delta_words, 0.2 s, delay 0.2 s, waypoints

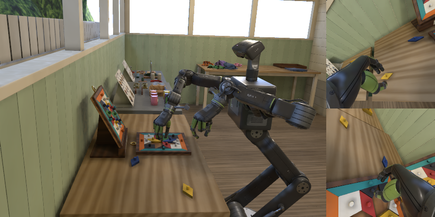R 19 581 1484, -1 100 1, -61 0 -79, 31, tips 15 24 124, 24 70 126, 7 70 125, -10 40 66, -22 39 59. L 179 441 1176, 0 100 1, 93 0 38, 31, tips 15 -24 124, 24 -70 125, 6 -70 125, -10 -40 66, -21 -39 59. Base. Camera 666, 1 27 96, 100 -3 0

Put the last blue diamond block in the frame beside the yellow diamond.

R left 1 tipaway 0 close 1t500500500i500499500m500500500r500500500l500500500 L left 1 cw 1 close 1t500500500r500501499l500500499 B532452630
